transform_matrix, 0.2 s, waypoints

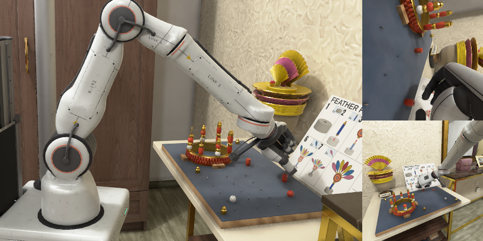R 669 225 63, 70 10 -71, -14 99 0, 11, tips 24 43 155, 25 90 156, 9 62 105, -14 57 94, -30 55 85. Camera 378 -963 527, -4 96 -27, 100 6 6
matrix: -0.700 -0.144 0.699 0.669 -0.103 0.990 0.100 0.225 -0.706 -0.002 -0.708 0.063; gripper: 0.011; thumb: 0.024 0.043 0.155; index: 0.025 0.090 0.156; middle: 0.009 0.062 0.105; ring: -0.014 0.057 0.094; little: -0.030 0.055 0.085

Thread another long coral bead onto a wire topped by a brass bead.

matrix: -0.701 -0.144 0.698 0.669 -0.103 0.990 0.100 0.224 -0.705 -0.002 -0.709 0.048; gripper: 0.012; little: -0.031 0.056 0.084
